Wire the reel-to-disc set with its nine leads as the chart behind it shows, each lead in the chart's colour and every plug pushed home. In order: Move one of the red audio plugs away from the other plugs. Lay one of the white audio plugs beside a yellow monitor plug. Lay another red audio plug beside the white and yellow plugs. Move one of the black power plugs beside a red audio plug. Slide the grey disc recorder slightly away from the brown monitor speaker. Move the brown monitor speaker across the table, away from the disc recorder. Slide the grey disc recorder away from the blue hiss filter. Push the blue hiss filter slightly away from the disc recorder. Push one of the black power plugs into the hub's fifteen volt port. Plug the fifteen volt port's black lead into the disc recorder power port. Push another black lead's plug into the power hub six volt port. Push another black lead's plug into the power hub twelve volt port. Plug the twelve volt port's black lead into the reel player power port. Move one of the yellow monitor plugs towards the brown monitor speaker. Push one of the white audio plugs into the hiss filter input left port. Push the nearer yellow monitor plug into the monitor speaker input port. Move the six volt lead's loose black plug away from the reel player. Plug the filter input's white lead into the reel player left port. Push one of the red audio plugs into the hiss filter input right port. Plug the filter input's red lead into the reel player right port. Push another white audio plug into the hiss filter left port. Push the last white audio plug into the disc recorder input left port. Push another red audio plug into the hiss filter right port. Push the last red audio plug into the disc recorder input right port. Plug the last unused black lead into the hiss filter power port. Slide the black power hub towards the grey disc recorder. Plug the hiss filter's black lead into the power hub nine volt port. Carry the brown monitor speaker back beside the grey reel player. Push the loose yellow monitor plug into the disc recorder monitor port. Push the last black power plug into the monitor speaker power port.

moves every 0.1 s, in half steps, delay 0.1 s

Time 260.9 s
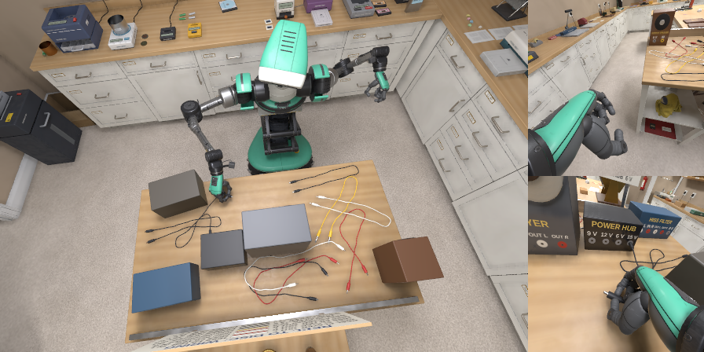C565 R443773350536592485459500409000t519535606i519556608m507544568r490540560l479540555e394739452 L630746470464588468434499575017t517476607i517431608m506457574r490460566l479460559e611768556

R480490574498534496500m500500497r500501497l500501498
R474496581498532496500
R468498586498530496500m500500497l500500498
R464500588498530496500
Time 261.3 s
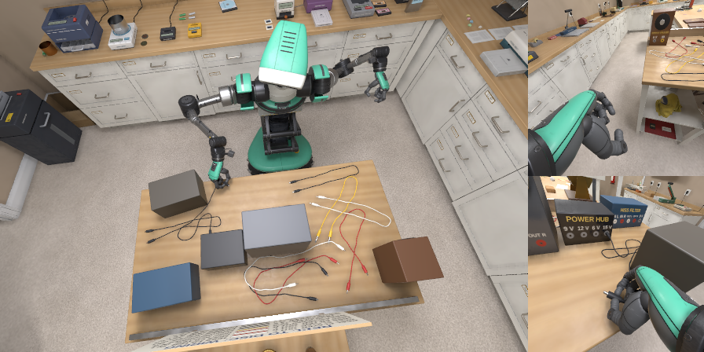C565 R439771365534591474438500421000t519535606i519556608m507544565r490541557l479541552e388741464 L630746470463588468434499575017t517476607i517431608m506457574r490460566l479460559e611768555

R463502586498530496500m500501498r499501499l500501499
R458502579499530498500
R450502570499528498500
R436500548500526500500r500502499
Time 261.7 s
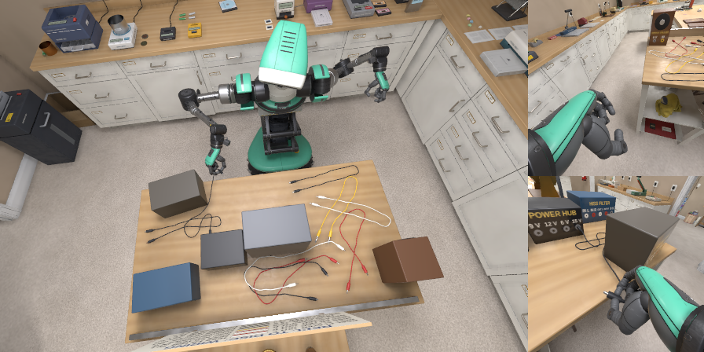C565 R430771382529589465423500437000t519536606i519556608m507545562r490542556l478542551e384745479 L630746470463588468434499575017t517476607i517431608m506457574r490460566l479460559e611768555

R421502528502526499500e496518545
R412502514502524499500
R407502508500524500500
R407500506501524502500
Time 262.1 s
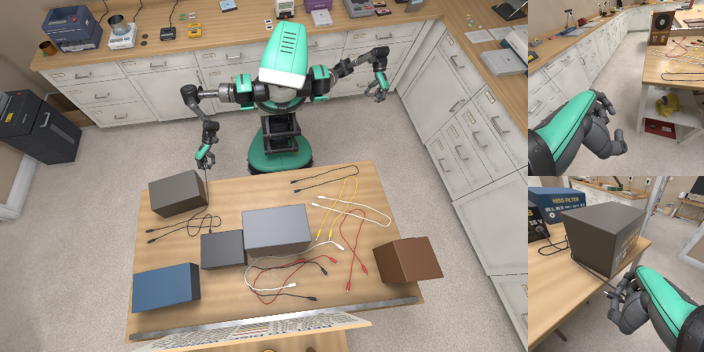C565 R414771387523589460413501451000t519536606i519556608m507545562r490543556l478542551e384748490 L630746470463588468434499575017t517476607i517431608m506457574r490460566l479460559e611768555

R409500507501524502500
R424502501501520502500
R441504491500516500500
R467504484500510500500
